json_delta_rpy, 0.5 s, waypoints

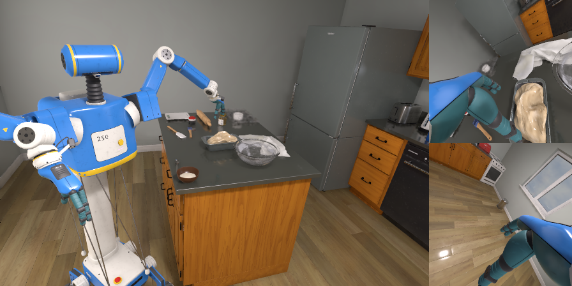R 462 -330 299, 0 0 -100, 100 0 0, 96, tips 15 -12 123, 21 106 124, 4 106 125. L 195 750 252, 1 0 -100, 14 -99 0, 96, tips 15 9 124, 21 -103 125, 5 -103 125. Base. Camera 1081 -566 780, -52 75 -42, 81 59 6

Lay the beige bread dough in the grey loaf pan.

{"done": true}
